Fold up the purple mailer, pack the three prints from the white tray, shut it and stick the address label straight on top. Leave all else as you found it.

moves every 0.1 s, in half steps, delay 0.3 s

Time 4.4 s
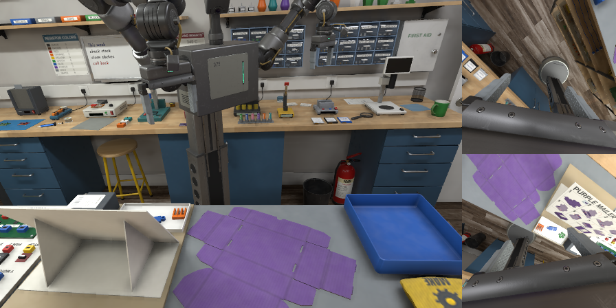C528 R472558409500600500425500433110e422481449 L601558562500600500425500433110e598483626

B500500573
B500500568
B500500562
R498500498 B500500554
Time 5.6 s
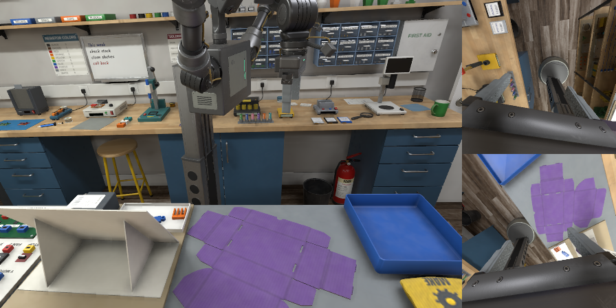C528 R540558422500600500461500408110e478481437 L591558615500600500461500408110e561483672

hold
hold
B501500500
B507500500
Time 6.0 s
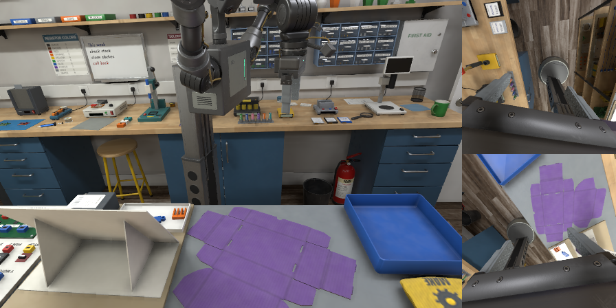C528 R539558421500600500461500408110e477481436 L591558614500600500461500408110e561483671

B518500499
B531500499
B543500498
B553500497
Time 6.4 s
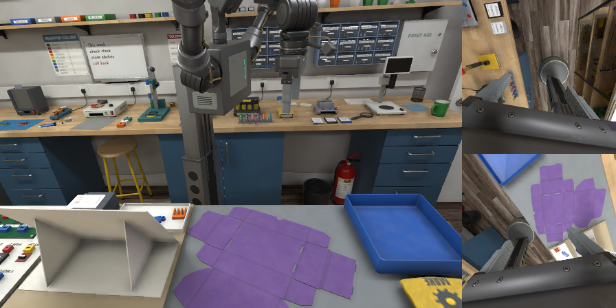C528 R541558421500600500461500408110e480481435 L593557614501600500461500408110e564483670

B561500497
B565500497
B567500497
B567500496
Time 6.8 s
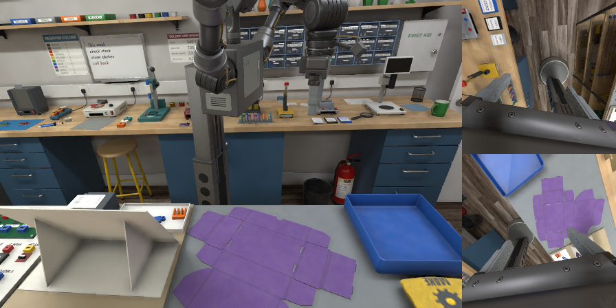C528 R560558412500600500460500408110e498481427 L614558605500600500460500408110e584483661

B564500496
B559500496
B551500497
B541500498
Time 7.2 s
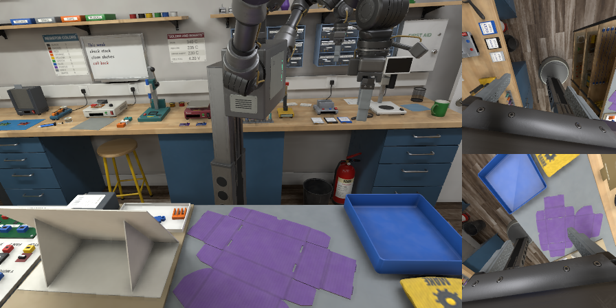C528 R584558400500600500460500409110e522481416 L639558592500600500460500409110e610483649

B530500499
B517500499
B506500498
B500500494
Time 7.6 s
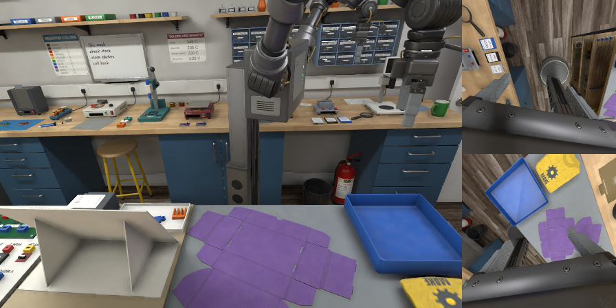C528 R601559392499600501459500409110e538481409 L657558584500600500459500409110e627483641

B499500486
B499500476
R501502496 L503500496 B500500467
B500500459
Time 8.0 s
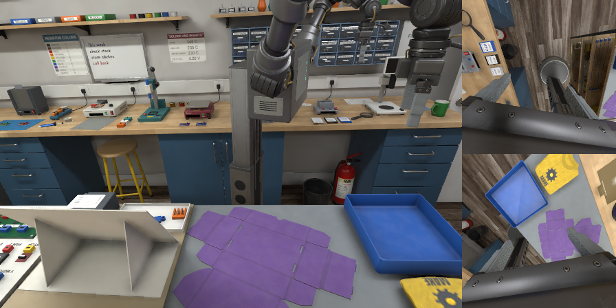C528 R598558391500600500457500410110e537481408 L658558582500600500457500410110e630483639

L501500494 B500500452
R496500499 B500500444
B500500437
B500500431
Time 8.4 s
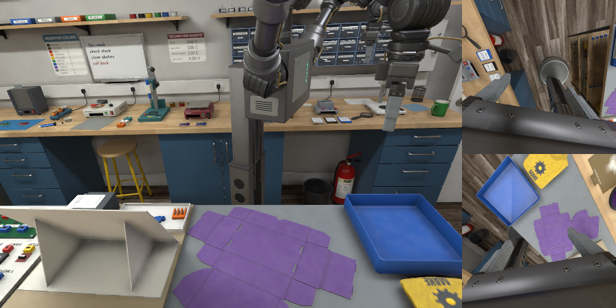C528 R582558385500600500447500415110e522481410 L663558568500600500447500415110e641483629

R498500500 B500500428
B500500423
B500500419
R498500500 B500500416
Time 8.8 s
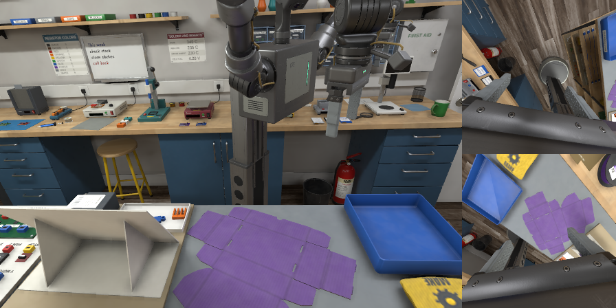C528 R551558381500600500432500427110e497481416 L665558544500600500432500427110e656483608

L498498500 B501500415
B500500413
B500500413
B500500415
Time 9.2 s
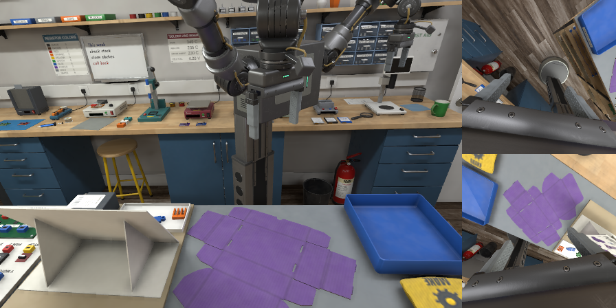C528 R513558383500600500417500445110e469481430 L663558515500600500417500445110e669483579

B500500416
B500500419
B500500422
B500500427
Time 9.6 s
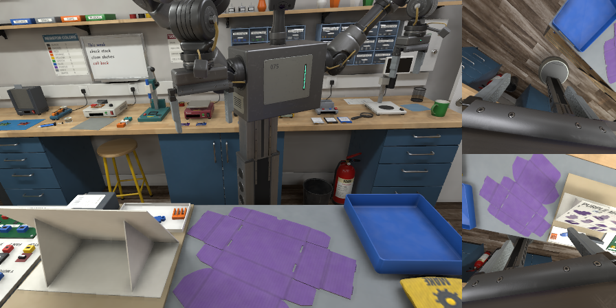C528 R475558395500600500406500467110e445481451 L654558485500600500406500467110e675483546

B500500432
B500500437
B500500444
R502498500 B500500452
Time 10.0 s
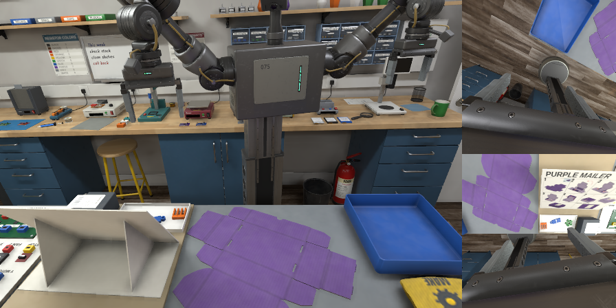C528 R446558413500600500401500488110e428481474 L640558463500600500401500488110e674483517

L502500502 B500500460
B500500468
R504500499 B500500476
L502500502 B500500484
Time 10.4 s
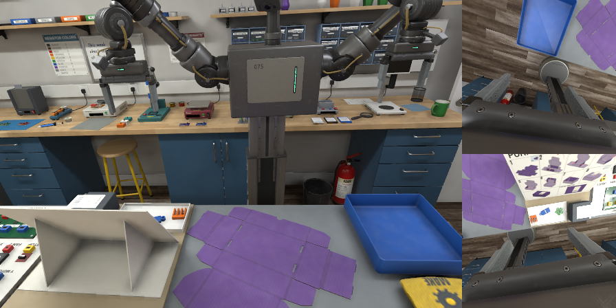C528 R429558428500600500400500503110e420481491 L628558450500600500400500503110e669483499

R504500497 L502500502
hold
hold
hold
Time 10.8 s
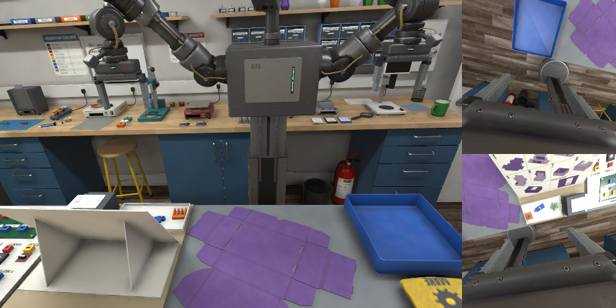C528 R424558434500600500400500508110e418481497 L623558446500600500400500508110e667483492

hold
hold
R488520502494498501500 L511516494496504499500
R476542503488496502500 L528534486490508499500
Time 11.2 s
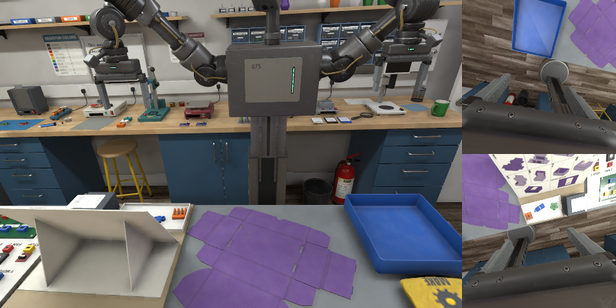C528 R424558433500600500400500508110e418481497 L624558446500600500400500508110e667483493

R461568507480492503500 L543554478484510498500
R451584509474490505500 L551562473482512498500e542540511
R447596509471488506500 L555566473480514499500e544546512
R445598509469488506500 L555566473479514497500e550556512
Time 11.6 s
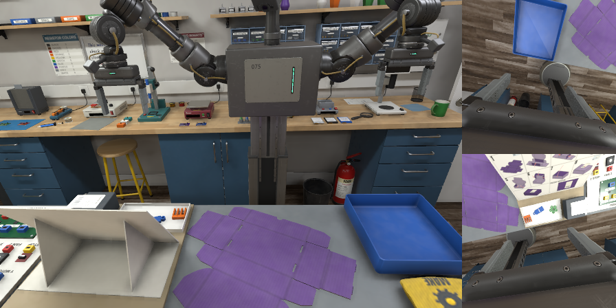C528 R420566434499600493400500505110e411486501 L628564443501600494401501512110e672487493

R443602510469488506500 L555568473477514497500e548560514
R445600509469488506500 L557568470479514497500e546562514
R448592507471490506500 L553562473480512499500
R453582508474490505500 L547556476482510498500
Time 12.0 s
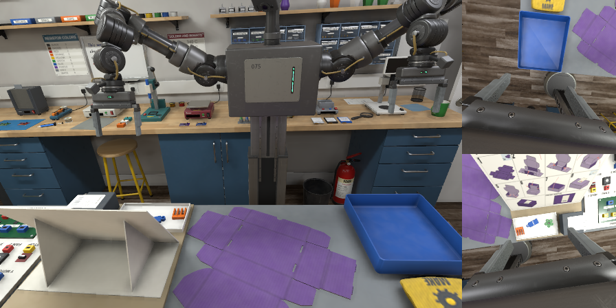C528 R409585436497596472400496497110e394505513 L639577438501598480402505521110e681498495

R459568508478492505500e462642560 L540548481484508498500
R470554504484494504500e478608545 L532538486488508498500e522548513
R480542501486494504500 L522528487492506497500e514526512
R482536502490496503500 L520522487492504497500e511524511
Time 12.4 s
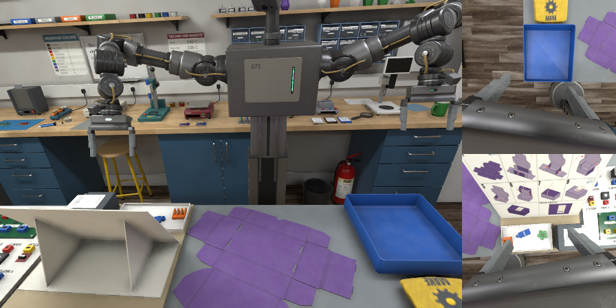C528 R399602437497589455401492491110e383533526 L649589433499595469404508528110e691513498

R480536505490496503500 L521524489492504499500e515540510
R480536505490496503500 L523524491492504499500
R488548502486492504500 L529532488490506499500e521558519
R496568501484486504500 L536544481488510498500e522564525
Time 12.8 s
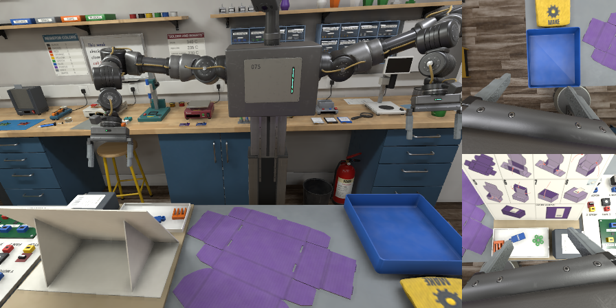C528 R395610437497585448401489488110e382537531 L653594430499593463406511531110e694520500

R510578499484480504500 L541554476486512498500e517546536
R543566490493476505500 L545558474484512498500e507514537
R577548484503474506500 L549560473482512498500
R602528478511472507500 L553564473479512497500
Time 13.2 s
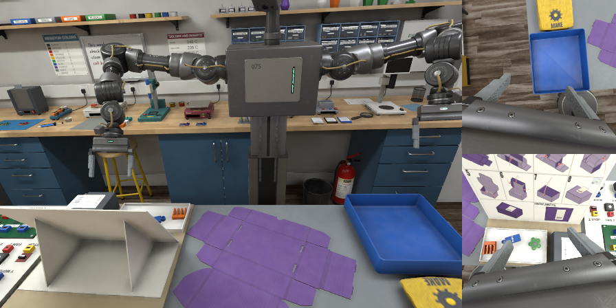C528 R395622437500580440403485481110e382537533 L660602427497590456408515536110e698531505

R612516477515474506500 L552568469479514497500
R616510477517474506500 L540574464479522497500
R614510477517474506500 L515574462481530494500
R612512475517474506500e533600383 L477560461489534493500
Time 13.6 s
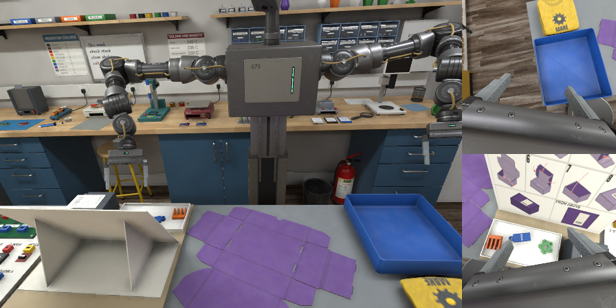C528 R412630434507583444409483463110e381554526 L669615421494583445412521542110e699532511

R611510473517476506500e537560370 L441542463497536492500
R614510475519474506500e542528363 L419526470503534492500
R614510477519474506500e548508362 L410514478507532491500
R612510477517474506500e559494365 L411508482509528491500
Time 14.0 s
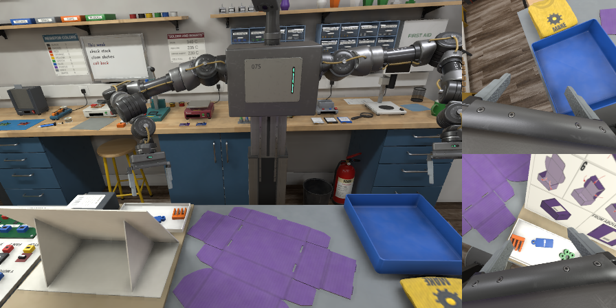C528 R435632429513589456418484445110e387574505 L667627414485579441424528558110e700544506

R612510479517476506500e563478371 L409506482509528493500
R614510479517474506500e572466373 L409506480509530493500
R612510477517474506500e579458381 L409506480509530491500
R614514477517474506500e586456388 L409506480509528491500
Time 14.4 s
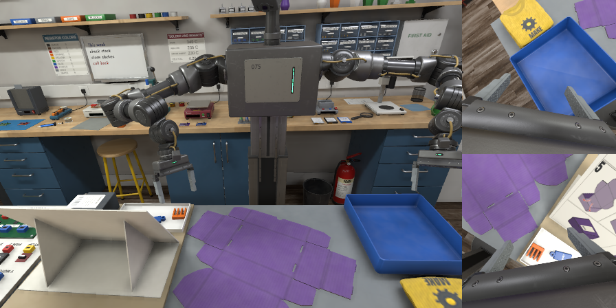C528 R458634425516594469430489430110e398574478 L649630410478583449439529574110e698562495

R612520479517476504500e595454397 L409506482509528491500e449546406
R605538482517478504500e597462410 L409506482509530491500e447524404
R589556484515480504500e591478429 L409506482509530491500e445504404
R557580488508486503500e567514457 L407506482509530491500e441492405
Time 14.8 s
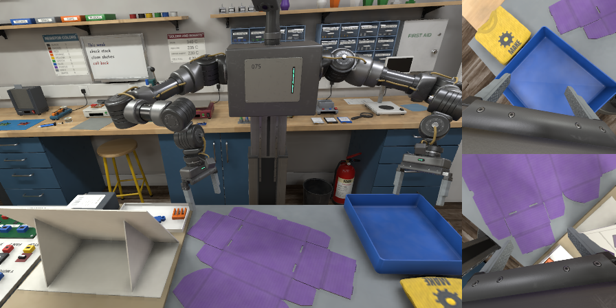C528 R481637420516597483444495418110e415565455 L630631406474588459458527586110e689575478

R526594495e536544485 L407506482509528493500e439476407
R504586499 L407504482509528493500e438468411
R496562503500500498500 L409504482509528491500e434456414
R498532502 L407504482509530491500e424456415
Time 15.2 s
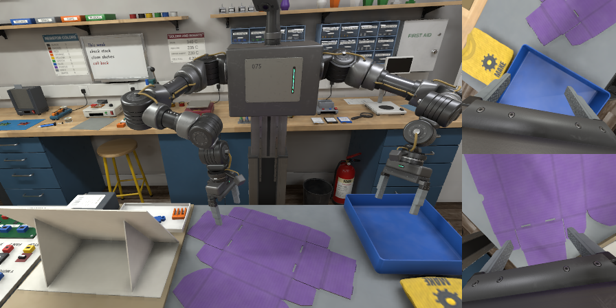C528 R494651418515599492452500412110e429566445 L612633402472591471478524595110e678574459

R500512502 L411506482509528491500e419450420
L411506482509528493500e411452425
L411506482509530491500e404454430
L409506482509530491500e397464437
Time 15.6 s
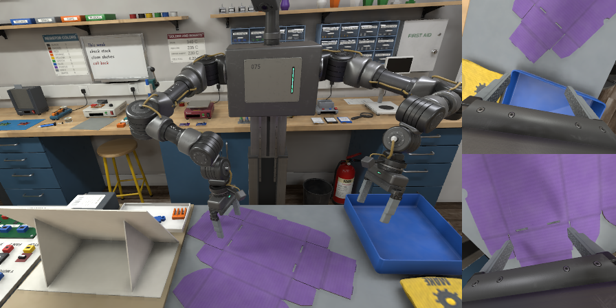C528 R494660418515598492452500412110e430572446 L594634398473595482499518598110e663566442

L407506482509528491500e390476444
L409506482509528493500e389472454
L411508482509528493500e379474458
L413512479507528493500
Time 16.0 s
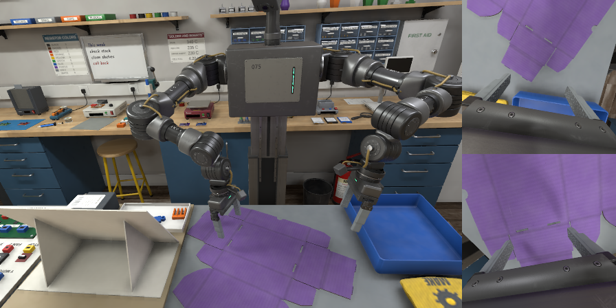C528 R494660418515598492452500412110e430572446 L576635394476597494519511597110e643558429

L413524483507528491500
L423540486507524493500e377508486
L436556488505520493500e386518495
L460574491501512496500
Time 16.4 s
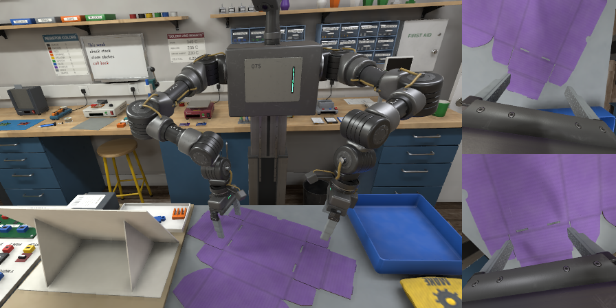C528 R494660418515598491452500412110e430572446 L558638390481598504539504592110e618555422

L481582496
L500578500500502500500
L504558499
L502532500
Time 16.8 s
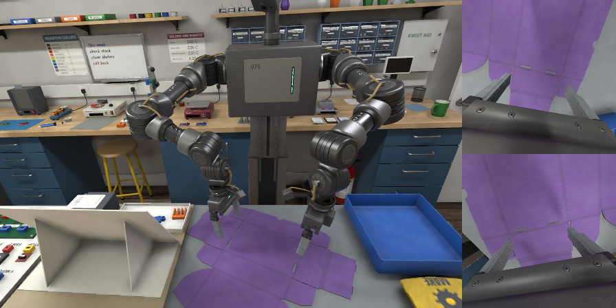C528 R493660418516598491452500412110e430572446 L549652388485599509548500588110e600561422

L500512500
hold
hold
hold
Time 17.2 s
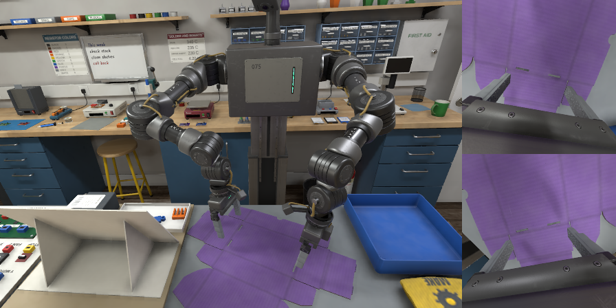C528 R494660418515598492452500412110e430572446 L549660388485598509548500588110e598567423

R500516500 L500516500
R500532498 L500532498
R498540498 L498540498
R498538498 L498536498
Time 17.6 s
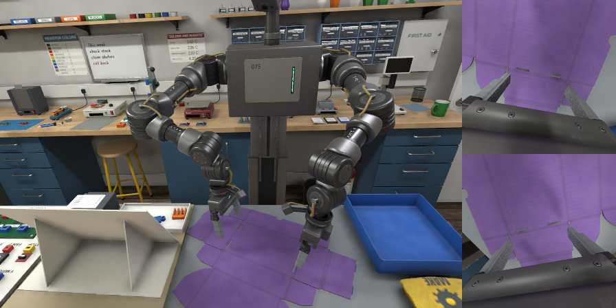C528 R494660418515598491452500412110e430572446 L549660388485598508548500588110e598567423

R500532500 L500532500
R502526502 L500528502
R502514500 L500516500
hold
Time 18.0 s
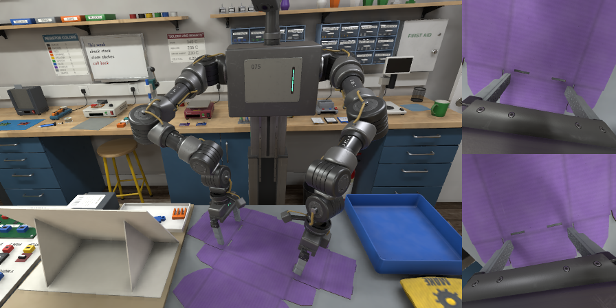C528 R493668417515598492452500412110e431577447 L549668387485598509548499588110e594572424

R501510496500498500500 L504512503500496500500
R503510492500494500500 L511512507500492500500
R504510485500488500500 L518512514502488500500
R505510479500482500500 L522512517500484502500
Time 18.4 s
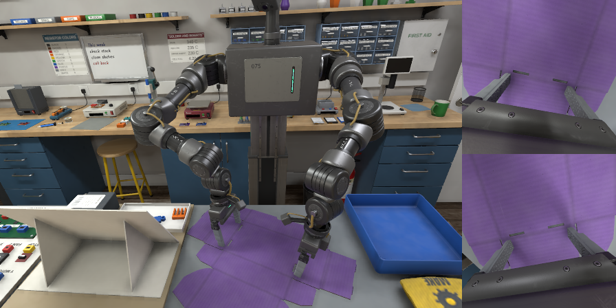C528 R493669417516598492452500412110e432578447 L549669387485599508548500588109e594573425

R506510473500478500500 L525512521500478502500
R506510469500476500500 L527512521500476502500
R508510467500476500500 L525512523500476500500
R508510467498474500500 L525512525500474500500
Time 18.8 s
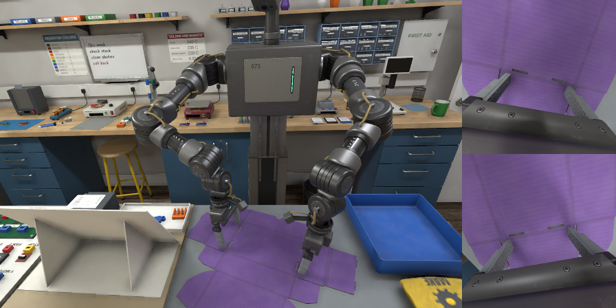C528 R494669415516598494462500408110e434577446 L552669391484599506538500592109e602574424

R508510469498474500500 L524512525500474500500
R508510469498476500500 L522512525500476500500
R508510467498476500500 L520512526500478500500
R508510469498478500500 L517512524500478500500
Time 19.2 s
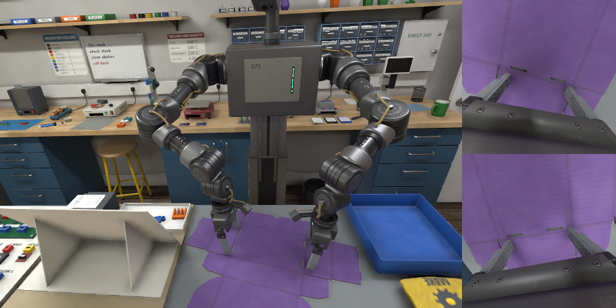C528 R496669410517598497478500402110e438576443 L557669395483599504522500598109e613575425

R508510473500480500500 L513512520500480500500
R507510477500484500500 L510512517500484500500
L508512511e515504504
R503510492 L505512505500496500500e506502501
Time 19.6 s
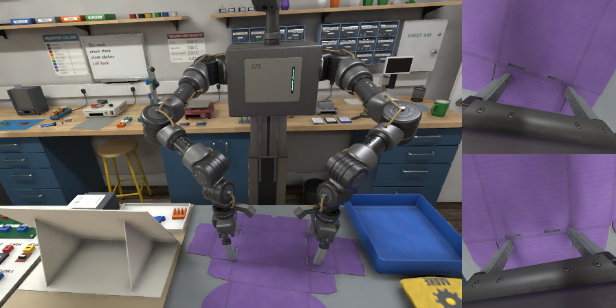C528 R497669404517599499492500400109e443574440 L560669399483599501507500600109e620577426

hold
hold
hold
R505508491500494498500 L505512507500494500500
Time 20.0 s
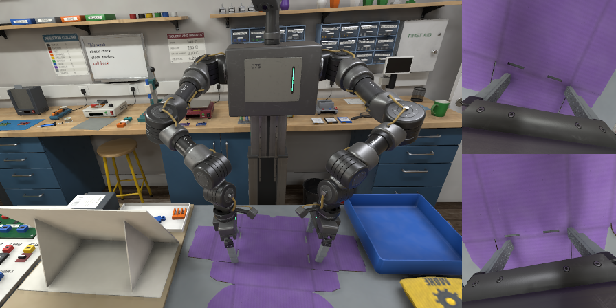C528 R497669403517599500496500400110e445574440 L560669401483598500503500600109e622577426

R506508485500490498500 L506512511500490500500
R508510483500488500500 L508512515500488500500
R506510485500490500500 L506512513500490500500
R505510489 L505512509
R503510494500496498500
